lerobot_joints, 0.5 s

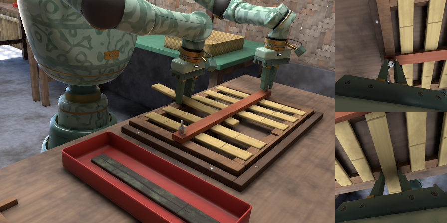R joints 79 -1 -98 82 -132 96 57, 390 73 44, -9 0 -100, -1 -100 0, 35. L joints 59 44 -54 81 100 -113 44, 537 330 68, -1 0 -100, -36 -93 0, 16. Torso joints 309. Base. Camera 919 -671 392, -57 72 -40, 77 64 7
{"right_j1.pos": 79.0, "right_j2.pos": -1.2, "right_j3.pos": -98.5, "right_j4.pos": 82.4, "right_j5.pos": -132.3, "right_j6.pos": 96.3, "right_j7.pos": 57.2, "right_grip.pos": 32, "left_j1.pos": 59.4, "left_j2.pos": 43.7, "left_j3.pos": -53.7, "left_j4.pos": 80.7, "left_j5.pos": 99.7, "left_j6.pos": -113.2, "left_j7.pos": 43.7, "left_grip.pos": 14, "t1.pos": 308.9, "forward.pos": 0.0, "left.pos": 0.0, "turn_left.pos": 0.0}

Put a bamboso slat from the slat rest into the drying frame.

{"right_j1.pos": 79.3, "right_j2.pos": -5.6, "right_j3.pos": -97.9, "right_j4.pos": 66.7, "right_j5.pos": -132.1, "right_j6.pos": 92.4, "right_j7.pos": 52.0, "right_grip.pos": 23, "left_j1.pos": 59.4, "left_j2.pos": 43.7, "left_j3.pos": -53.6, "left_j4.pos": 80.7, "left_j5.pos": 99.7, "left_j6.pos": -113.1, "left_j7.pos": 43.7, "left_grip.pos": 0, "t1.pos": 309.0, "forward.pos": -0.1, "left.pos": 0.0, "turn_left.pos": 0.0}
